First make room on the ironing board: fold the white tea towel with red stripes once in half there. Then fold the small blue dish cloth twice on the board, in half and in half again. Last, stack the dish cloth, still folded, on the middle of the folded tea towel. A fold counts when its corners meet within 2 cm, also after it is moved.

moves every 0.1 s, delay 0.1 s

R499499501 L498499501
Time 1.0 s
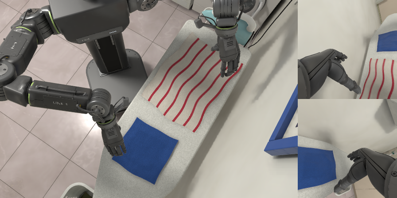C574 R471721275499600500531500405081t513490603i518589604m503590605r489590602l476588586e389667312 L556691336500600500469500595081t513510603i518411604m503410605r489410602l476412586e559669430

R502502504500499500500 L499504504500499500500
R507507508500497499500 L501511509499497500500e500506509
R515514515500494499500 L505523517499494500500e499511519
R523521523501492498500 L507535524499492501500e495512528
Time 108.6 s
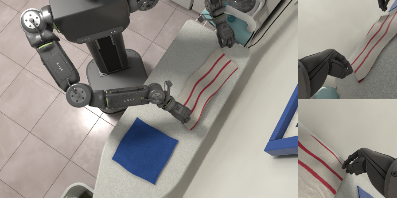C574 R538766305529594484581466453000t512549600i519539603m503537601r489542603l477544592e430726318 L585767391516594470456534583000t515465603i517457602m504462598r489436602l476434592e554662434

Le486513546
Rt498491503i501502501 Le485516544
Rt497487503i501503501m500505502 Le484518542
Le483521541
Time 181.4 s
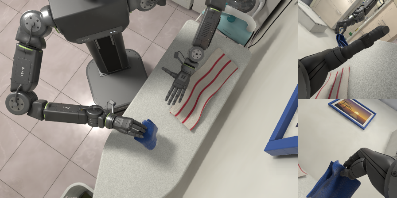C574 R492743287583549473546413485005t514525606i518543606m503543606r490537601l477572593e371734313 L525772334479589461542545579081t603496528i522380582m504371586r485378582l466397572e567707430

R498499501
R497499501
hold
hold
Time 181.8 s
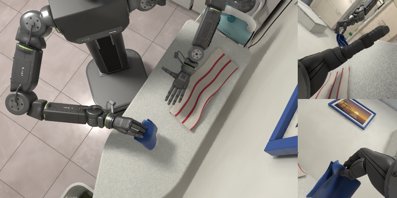C574 R491743287583549473546413485005t514525606i518543606m503543606r490537601l477572593e370734313 L525772334479589461542545579081t603496528i522380582m504371586r485378582l466397572e567707430

hold
hold
L499499501500500500500
hold
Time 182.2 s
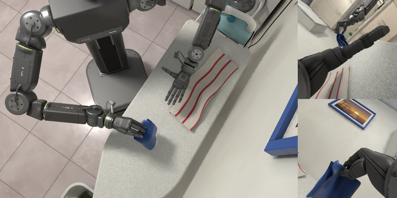C574 R491743287583549473546413485005t514525606i518543606m503543606r490537601l477572593e370734313 L525772334479589461542545579081t603496528i522380582m504371586r485378582l466397572e567707430

hold
L499500502
hold
hold
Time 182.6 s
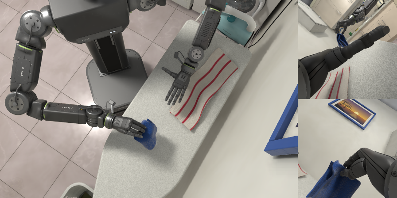C574 R491743287583549473546413485005t514525606i518543606m503543606r490537601l477572593e370734313 L525772334478589461542545579081t603496528i522380582m504371586r485378582l466397572e567707430

hold
hold
L500500502
L502501502500499499500
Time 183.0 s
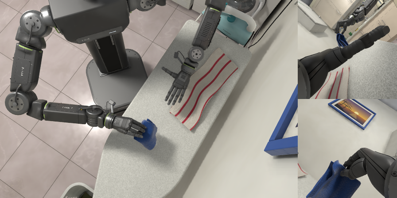C574 R491743287583549473546413485005t514525606i518543606m503543606r490537601l477572593e370734313 L525772334478589461542545579081t603496528i522380582m504371586r485378582l466397572e567707430

L505502503501498497500
L509503504502497496500
L513504505502496495500
L517505505502495494500
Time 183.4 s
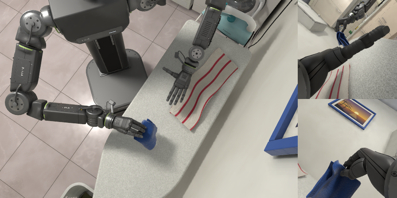C574 R491743287583549473546413485005t514525606i518543606m503543606r490537601l477572593e370734313 L529773334483591461541542581081t603497528i522380582m504371586r485378582l466397572e567706430

L520504506501494493500
L522503506500493492500
L523500507498493493500
Re501502501 L524498508496493494500e497491509
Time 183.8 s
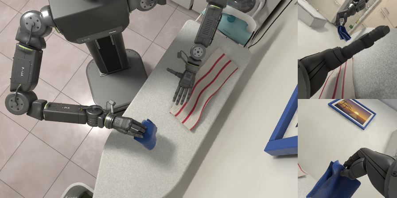C574 R491743287583549473546413485005t514525606i518543606m503543606r490537601l477572593e370735313 L536774335494592461539538584081t603497528i522380582m504371586r485378582l466397572e566703432

L523495509494493495500e496493512
L521492509493495497500e497488510
L516493511492497499500e497490511
L511491513493500500500e496491513
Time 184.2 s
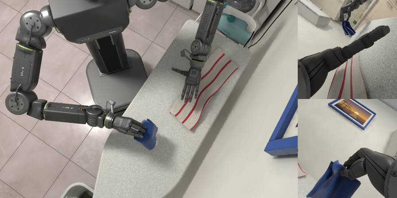C574 R491743287583549473546413485005t514525606i518543606m503543606r490537601l477572593e370735314 L545772338501589454534543584081t603497528i522380582m504371586r485378582l466397572e565700436

L505492514494502502500e495494513
L500493516495504503500e495495514
L496497519497505505500e494499515
L492500521499507506500e494500514
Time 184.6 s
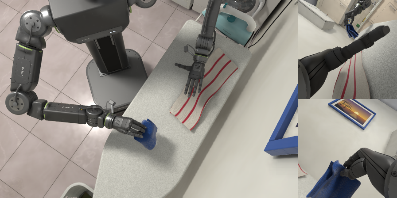C574 R491743287583549473546413485005t514525606i518543606m503543606r490537601l477572593e370735314 L546770342498586449535549580081t603497528i522380582m504371586r485378582l466397572e564698440

L489503523501508506500e494501513
L487505523503508506500e495501511
L488507523505507505500e495501510
L488509521506507505500e496503509
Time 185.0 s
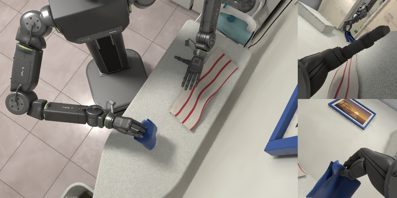C574 R491742287583549473546413485005t514525606i518543606m503543606r490537601l477572593e370735314 L542771351486586451539550577081t603497528i522380582m504371586r485378582l466397572e561698446

L490509519506506504500e496503509
L491508516506505504500e497503507
L493505512505503503500e498502503
L495503508
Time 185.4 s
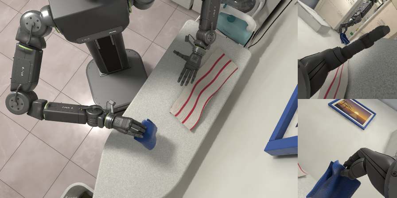C574 R491743287583549473546413485005t514525606i518543606m503543606r490537601l477572593e370735314 L540775357479589459541546578081t603497528i522380582m504371586r485378582l466397572e560699449

hold
L499500502
L499500501
hold
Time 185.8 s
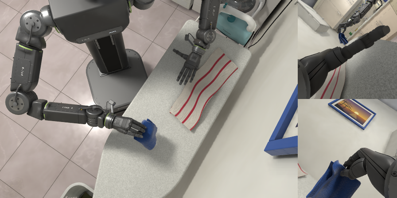C574 R491743287583549473546413485005t514525606i518543606m503543606r490537601l477572593e370735314 L539775358479589460541546579081t603497528i522380582m504371586r485378582l466397572e559699449

hold
R507499504500499500500
R517499508
R532499514e531496491 L499500501
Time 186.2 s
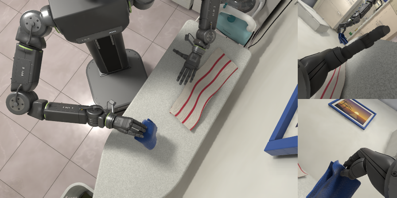C574 R492743288583549473547413485005t514525606i518543606m503543606r490537601l477572593e371735314 L539775358479589460541546579081t603497528i522380582m504371586r485378582l466397572e559699449

R544499520500499500500e543495490
R553500523500498500500e552495492 L499501501
R556500526e556497496
R555499528e557498500 L499501500
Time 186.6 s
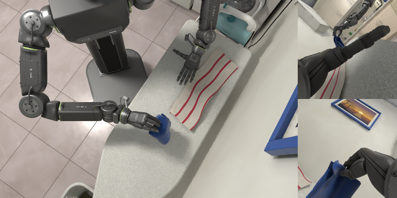C574 R511743295584549475547413486005t514525606i518543606m503543606r490537601l477572593e389734310 L539776358479589460541546579081t603497528i522380582m504371586r485378582l466397572e560700449

R553499530500499500500e555498504
R547499535e551499508
R542500540500499500500e546500510 L499500501
R536500544e541501512
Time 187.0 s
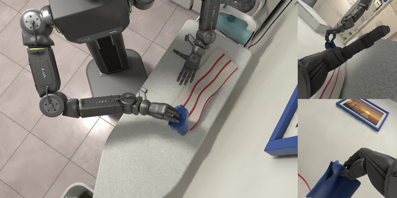C574 R529743306584549476547413487005t514525606i518543606m503542606r490537601l477572593e407734311 L539776358479589460541546579081t603497528i522380582m504371586r485378582l466397572e560700449

R532501546e539503514
R530500547500500499500e538503517
R529501547e536510522 L498500500
R529500547e535515527
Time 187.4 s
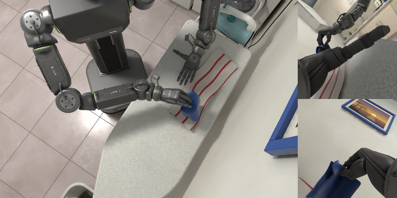C574 R541743321584548476546412487005t514525606i518543606m503543606r490537601l477572593e421735317 L539776358479589460541546579081t603497528i522380582m504371586r485378582l466397572e560700449

R529501547e535515530
R529501547e536510531 L499500501
R528501546e534510533
R523500539e527512532
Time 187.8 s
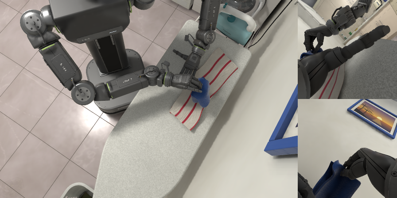C574 R553744337584548476546412487005t514525606i518543606m503543606r490537601l477572593e433740327 L539776358479589460542546579081t603497528i522380582m504371586r485378582l466397572e560700449

R517500530500500499500
R508499517
L498500500
hold
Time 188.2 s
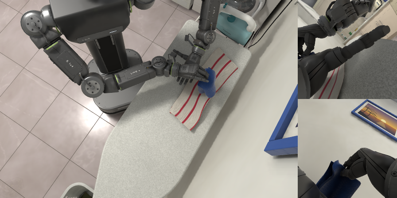C574 R558744345585547476545412487005t514525606i518543606m503543606r490537601l477572593e438743333 L539776358479589460541546579081t603497528i522380582m504371586r485378582l466397572e560700448

R499499500
hold
hold
hold
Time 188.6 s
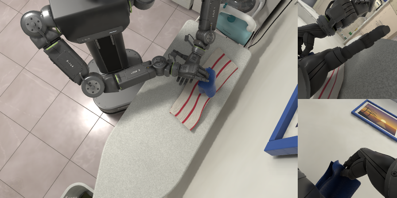C574 R558744345585547476545412487005t514525606i518543606m503543606r490537601l477572593e438743334 L539777358479589460541546579081t603497528i522380582m504371586r485378582l466397572e560700448

hold
hold
hold
R498501501 L506499497
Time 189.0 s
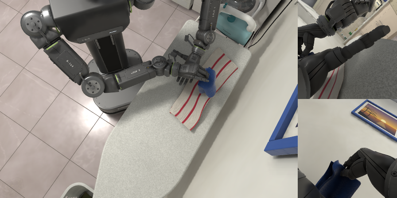C574 R558744344585547476545412487005t514525606i518543606m503543606r490537601l477572593e438743334 L539777358479589460541546579081t603497528i522380582m504371586r485378582l466397572e560700448

R498503501500500501500 L513499494
R499505500 L519499490
R499506500500500502500 L522499489
R499506500 L524499488
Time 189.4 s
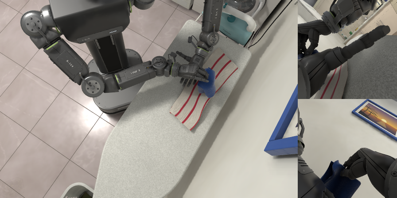C574 R558746344584548476546412487005t514525606i518543606m503543606r490537601l477572593e438743334 L545777355478589460541546579081t603497528i522380582m504371586r485378582l466397572e561701445

R498506501 L524499488
R498506501501500501500 L524499488
R498507501501500502500 L523499489
R499507501 L523500489
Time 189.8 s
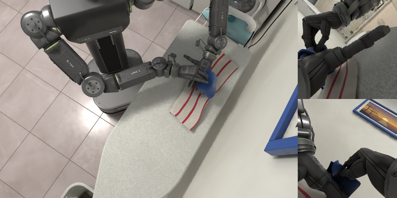C574 R558748344583550476548413486005t514525606i518543606m503542606r490537601l477572593e438744334 L554777350478589460542546579081t603497528i522380582m504371586r485378582l466397572e563702441

R499508501500500502500 L522501489
R499509502501500502500i496472483 L522501488
R499508501501500503500 L522502489
R498508501 L522502489
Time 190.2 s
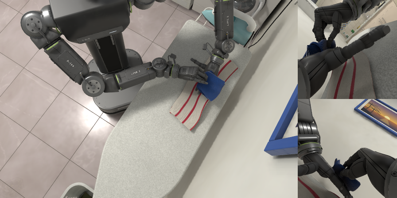C574 R558752344582552476550414486005t514525606i518543606m503542605r490537601l477572593e438745335 L562778346478589460542546579081t603497528i522380582m504371586r485378582l466397572e565704436

R498508501500500503500 L521502490
R498508501 L519502490
R499507501501500502500 L517502491
L512500494
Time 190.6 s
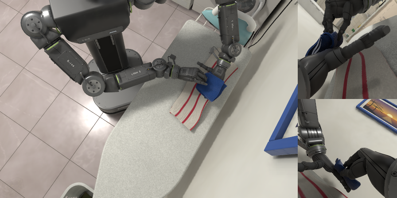C574 R558755344581554476552416485005t514525606i518543606m503542605r490537601l477572593e438745336 L569779342479589460542546579081t603497528i523380582m504372587r485378582l466397572e566706431

hold
R498500501
hold
hold
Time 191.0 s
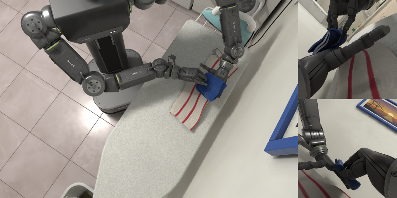C574 R558755345581554477552416485005t514525606i518543606m503542605r490537601l477572593e438746336 L571779341479589460542546579081t603497528i523380582m504372587r485378582l466397572e567707430

R498505501500500502500 L501500500
R498511502501500503500 L504502498
R497516503501500505500 L506504497
R497518503501500505500 L507504496
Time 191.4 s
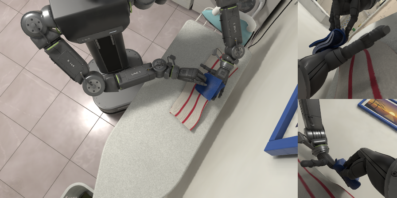C574 R557758345579557477555418484005t514525606i518543606m503542605r490536600l477572593e438746336 L572780340479589460541546579081t603497528i522380582m504372587r485378582l466397572e567708428

R496518504501500506500 L508504496
R495518504502500506500 L509503496
R494516505502500505500 L510502495
R493514505502500504500 L511501495
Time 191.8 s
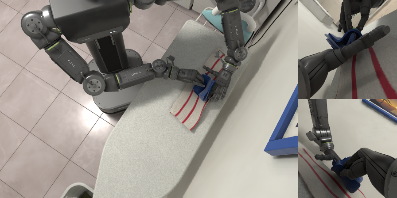C574 R556765346575562478560422483005t514525606i518543606m503542605r490536600l477572593e437748337 L575782338478589460542546579081t603497528i522380582m504372587r485378582l466397572e568709425

R493512505501500504500e496508505 L512500494
R493511505501500504500e496509506 L511500494
R493510505501500504500 L511500494
R494508505 L509500495
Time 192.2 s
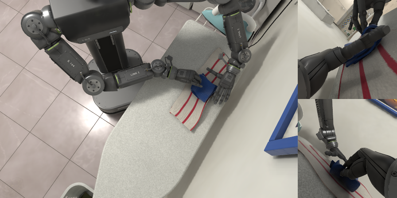C574 R554770348572566479563425482005t514525606i518542606m503542605r490536600l477572593e435750339 L580782336478589460542546579081t603497528i522380582m504372587r485378582l466397572e568711421

R495505503 L506499497
R497502502500500501500
hold
hold
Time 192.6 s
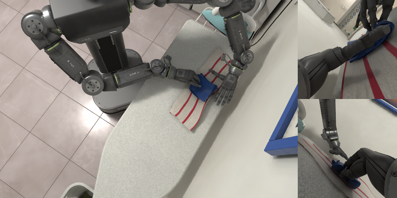C574 R553771348571567479565426482005t514525606i518542605m503542605r490537601l477572593e435751339 L582782335479589460541546579081t603497528i522380582m504372587r485378582l466397572e568712419

L499499501
hold
L498495501
L497491501
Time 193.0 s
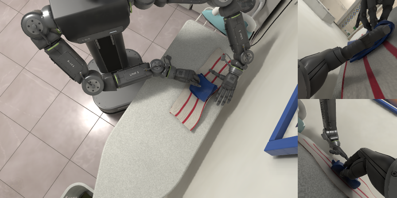C574 R553771348571567479565426482005t514525606i518542605m503542605r490537601l477572593e435751339 L582782335479589460541546579081t603497528i522380582m504372587r485378582l466397572e568711419

L497487501
L497485502
L497485502
L497487502
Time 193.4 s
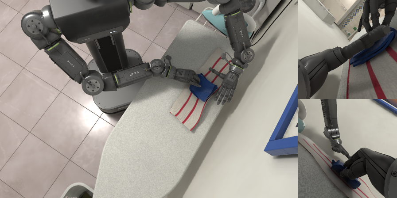C574 R553771348571567479565426482005t514525606i518542605m503542605r490537601l477572593e435751339 L581778335479589460542545579081t603497528i522380582m504372587r485378582l466397572e568710421

hold
hold
L499498500
hold
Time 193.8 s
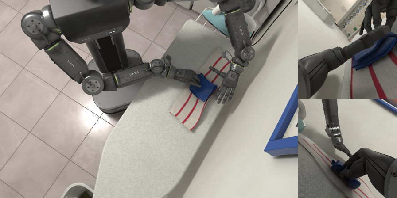C574 R553771348571567479565426482005t514525606i518542605m503542605r490537601l477572593e435751339 L581776336479589460541546579081t603497528i522380582m504372587r485378582l466397572e568709423

hold
Rt507550468i496474484
Rt504540479i498483491m501494496r500504501l500498500
Rt500515495i500506500m500509500r499515502l500497500
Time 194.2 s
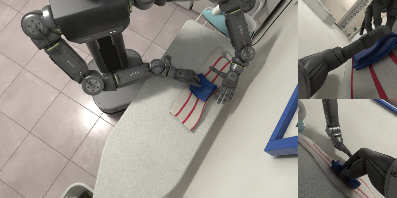C574 R553771349571567479565426482005t514524606i518542605m504542605r490538601l477571593e435751339 L581776336479589460541546579081t603497528i522380582m504372587r485378582l466397572e568709423

Rt499494499i500518500m500518501r499524502l500493499
Rt499490499i499517499m499515500r500518500l500495499
Rt499486499i499514498m499514499l500497499
Rt499494500i500506500m500506500r500505500l500499500
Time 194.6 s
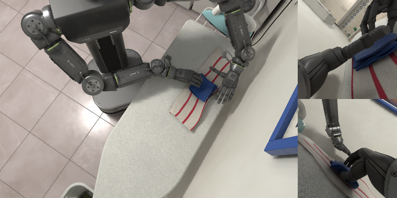C574 R553771349571567479565426481030t513518604i517561605m503561605r490559602l477564592e435751339 L581776336479589460541546579081t603497528i522380582m504372587r485378582l466397572e568709423

Rt500499500i500501500m500501500
Rr500502500
Ri500498500
hold
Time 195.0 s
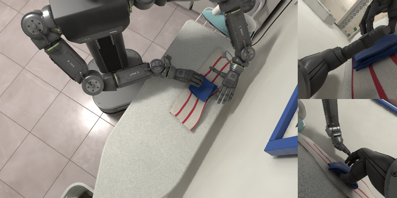C574 R553771349571567479565426481033t513517604i517562605m503562605r490562602l477564592e435751339 L581776336479589460541546579081t603497528i522380582m504372587r485378582l466397572e568709423

hold
R499498500e500503504
R498498501
R498498501
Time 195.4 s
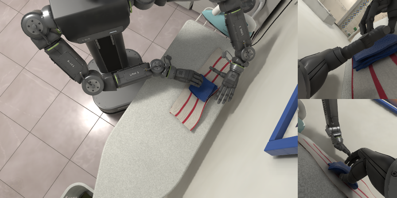C574 R553771348571567479565426481032t513517604i518561605m503562605r490562602l477564592e435752339 L581776336479589460541546579081t603497528i522380582m504372587r485378582l466397572e568709423

R498498501
hold
hold
R494498502
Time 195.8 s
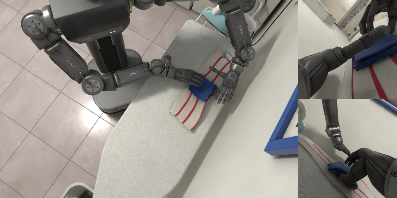C574 R553771349571567479565426481032t513517604i518561605m503562605r490562602l477564592e435752339 L581776336479589460541546579081t603497528i522380582m504372587r485378582l466397572e568709423

R489497503
R484497504
R480497504e485508496
R477492503e481510495
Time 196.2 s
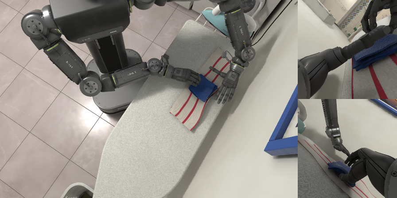C574 R549770350571567479565426481032t513517604i518561605m503562605r490562602l477564592e431753338 L581776336479589460541546579081t603497528i522380582m504372587r485378582l466397572e568709423

R473487498500500501500e479506489
R471480493500500502500e479498479
R469475488500499503500e479490472
R468473483501499503500e478484469
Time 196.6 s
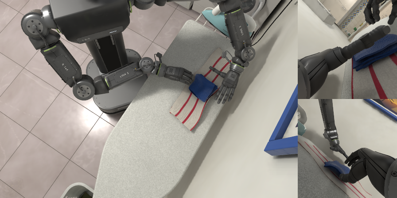C574 R539764348570569480566427481032t513517604i518561605m503562605r490562602l477564592e423754332 L581776336479589460541546579081t603497528i522380582m504372587r485378582l466397572e568709423

R466472479501499503500e475480467
R464475472501499504500e470476465
R462479465501498505500e465473463
R460483458501497506500e460468463
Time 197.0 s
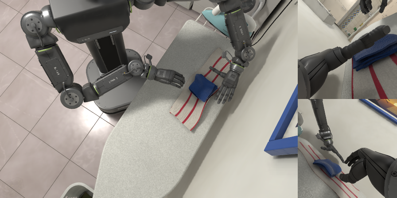C574 R529757341567572481569430481032t513517604i518561605m503562605r490562602l477564592e415749324 L581776336479589460541546579081t603497528i522380582m504372587r485378582l466397572e568709423

R460485455501497506500e457465466
R460485455502497505500e456462470
R462486457502497505500
R468489465501497504500
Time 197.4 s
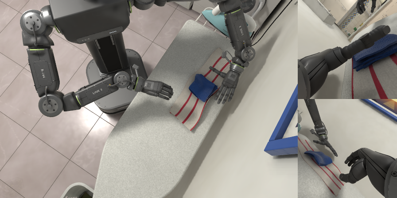C574 R514752327563576485574435483032t513517604i518561605m503562605r490562602l477564592e400738312 L581776335479589460541546579081t603497528i522380582m504372587r485378582l466397572e568709423

R476491474501498503500
R486494485500499502500
hold
hold
